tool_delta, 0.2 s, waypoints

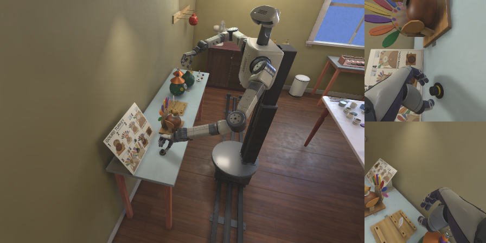R 52 661 1583, -25 88 -39, -92 -34 -18, 22, tips 15 28 124, 24 65 125, 6 66 125, -10 40 66, -21 39 59. L -96 968 914, -47 85 -25, 47 0 -88, 45, tips 15 -17 124, 24 -76 125, 7 -77 126, -10 -40 66, -22 -39 60. Base. Camera 1708, 2 63 78, 100 -4 0

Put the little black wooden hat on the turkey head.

R500500500500500500501i500500500m500500500r500500500l500500500 L511500517500500500493t500496500i500504500m500505500r500500500l501500499 B500500500
